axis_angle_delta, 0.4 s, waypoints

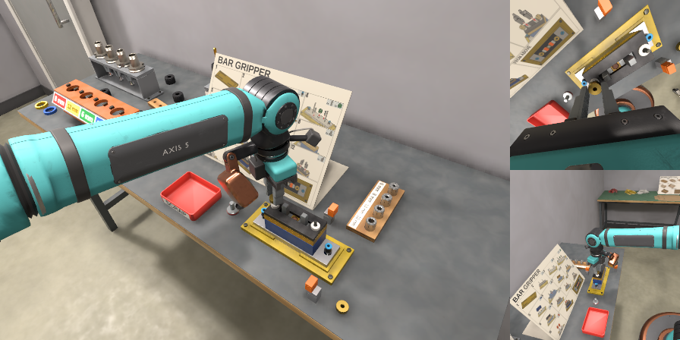R 551 -271 128, 0 0 -100, -66 -75 0, 23. Camera 90 -457 666, 66 32 -68, 37 -93 -9

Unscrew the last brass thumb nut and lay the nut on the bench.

position: -0.6 0.3 1.5; rotation: 0.00 0.01 -1.00 9.6; gripper: 0.0
